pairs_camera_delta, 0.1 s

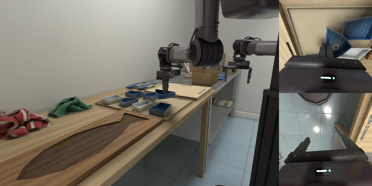R 596 -76 1065, 2 97 24, -88 -10 47, 110. L 146 -9 975, 3 97 25, -66 21 -72, 3. Base. Camera 314, -3 -97 -25

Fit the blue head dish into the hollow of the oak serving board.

R: position x=+0 y=+0 z=+0 | L: position x=-50 y=+10 z=-35 rotation rx=+0.1 ry=+0.0 rz=-0.2 grip=-3 | base forward=+0 left=+0 turn_left=+0.0
